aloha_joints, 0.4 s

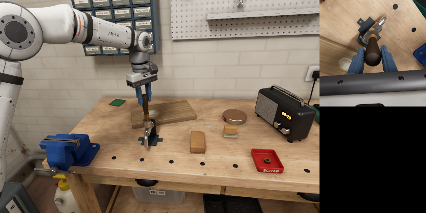R joints 39 26 83 0 72 -74, 503 -360 218, 0 0 -100, -58 82 0, 29. Torso joints 489. Camera -171 -385 550, 88 -4 -48, -8 -99 -6
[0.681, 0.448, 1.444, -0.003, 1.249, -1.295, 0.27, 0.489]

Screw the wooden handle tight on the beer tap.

[0.682, 0.450, 1.442, -0.002, 1.252, -0.318, 0.18, 0.489]
